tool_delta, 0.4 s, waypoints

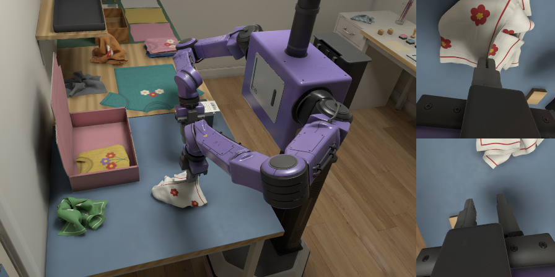R -4 790 931, 8 95 -29, -96 0 -29, 34. L 6 829 781, -7 99 15, -40 -17 90, 2. Base. Camera 896, 5 64 76, 100 -7 0

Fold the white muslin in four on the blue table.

R500500500 L503462461493497511499 B500500500
